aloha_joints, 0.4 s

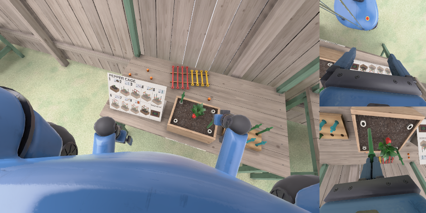R joints 7 -16 132 7 -87 -13, 423 -231 1008, 48 6 -87, -13 99 -1, 8. L joints 10 -35 143 0 -108 -10, 212 238 981, 0 0 -100, 0 100 0, 94. Torso joints 794. Base. Camera 91 12 1699, 44 9 -90, 19 -98 0
[0.170, -0.616, 2.504, 0.000, -1.888, -0.170, 1.00, 0.120, -0.282, 2.298, 0.117, -1.521, -0.229, 0.08, 0.794, 0.000, 0.000, 0.000]

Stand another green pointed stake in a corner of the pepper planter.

[0.171, -0.615, 2.503, 0.000, -1.888, -0.171, 1.00, -0.192, -0.244, 2.336, 0.095, -1.595, -0.177, 0.00, 0.794, 0.000, 0.000, 0.000]
